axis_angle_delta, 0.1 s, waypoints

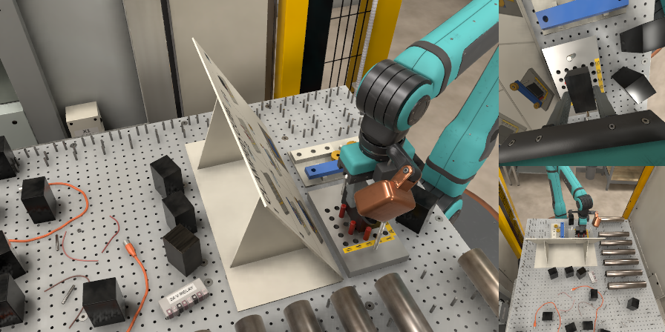R 390 46 90, 0 0 -100, -96 28 0, 42. Base. Camera 857 377 726, -38 -58 -72, -83 55 0

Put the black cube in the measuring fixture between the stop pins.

position: 0.1 0.0 -1.2; rotation: 0.31 -0.95 0.07 0.1; gripper: 3.2
base: 0.1 -0.1 0.0
